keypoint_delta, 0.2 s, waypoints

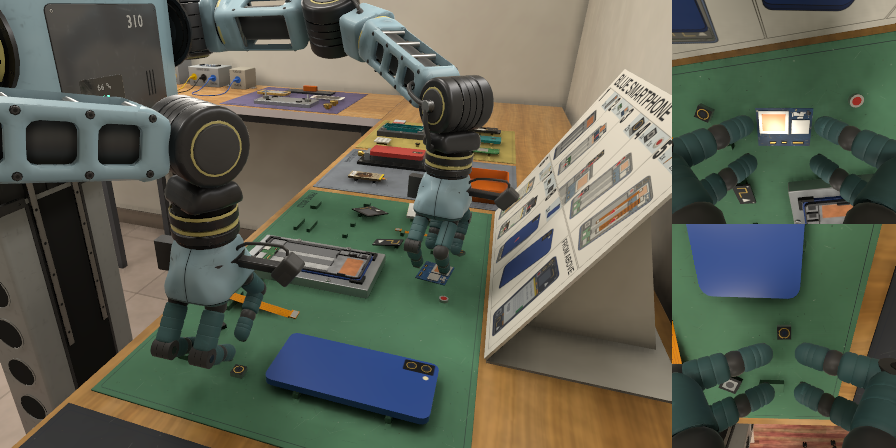R -114 326 388, 0 100 1, -28 1 -96, 15, tips 19 -15 109, 19 16 109, -19 16 109, -19 -15 109. L 147 331 589, 0 100 0, -46 0 -89, 44, tips 19 30 114, 19 -30 114, -19 -30 114, -19 30 114. Base. Camera 349, 1 42 91, 100 -2 0

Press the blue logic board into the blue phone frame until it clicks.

R500500500499500496501500504t500500500i500500500m500500500r500500500 L500515499498499496502499504t500500500i500500500m500500500r500500500
